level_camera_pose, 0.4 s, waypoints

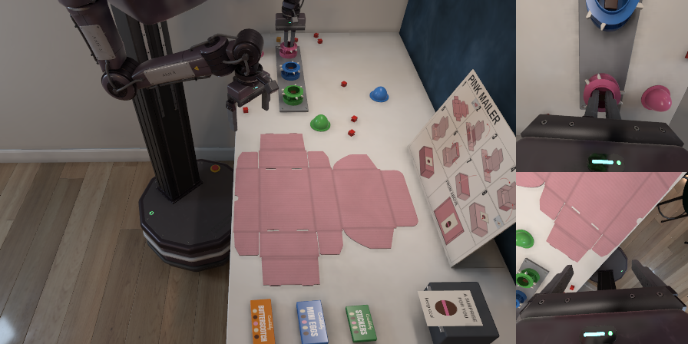R -27 714 830, 0 100 0, -71 0 -71, 110. L 116 847 1408, 0 100 0, -100 0 -1, 12. Base. Camera 1698, 0 75 66, 100 1 0
R493679457500600500429500429110 L529712602500600500400500499012 B500500500

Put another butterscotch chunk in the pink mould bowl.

L527705607500600500400500499015 B501500500
